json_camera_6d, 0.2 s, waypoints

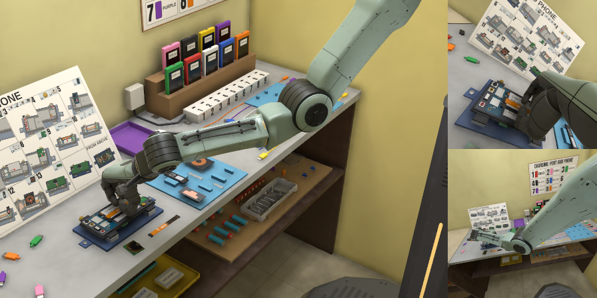R -250 144 1368, -9 81 58, -70 -47 54, 1, tips 22 42 127, 24 72 131, 8 53 89, -13 49 80. Camera 874, 1 -85 -52
{"arm": {"position": [-0.250, 0.144, 1.368], "rotation": [-0.709, 0.351, -0.611, -0.699, -0.466, 0.543], "gripper": 0.001, "thumb": [0.022, 0.042, 0.127], "index": [0.024, 0.072, 0.131], "middle": [0.008, 0.053, 0.089], "ring": [-0.013, 0.049, 0.080]}}

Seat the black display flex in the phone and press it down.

{"arm": {"position": [-0.251, 0.142, 1.370], "rotation": [-0.710, 0.358, -0.606, -0.698, -0.467, 0.542], "gripper": 0.009, "thumb": [0.024, 0.033, 0.133], "index": [0.024, 0.073, 0.131], "middle": [0.008, 0.053, 0.089], "ring": [-0.013, 0.049, 0.079]}}
